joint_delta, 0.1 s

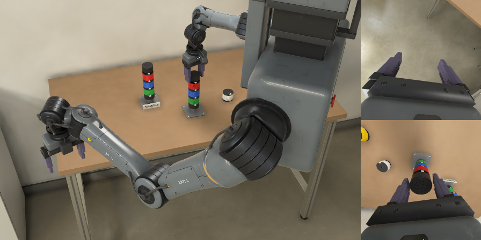R joints 44 48 -30 32 -74 -32 86, 476 -608 1017, 0 0 -100, 54 84 0, 60. L joints 38 -4 -17 72 31 -108 133, 620 139 1164, 6 -5 -100, -56 -83 0, 94. Torso joints 684. Base. Camera -82 923 2198, 28 -70 -66, -93 -37 -1

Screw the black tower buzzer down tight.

R514508444503502541267500 B500500500
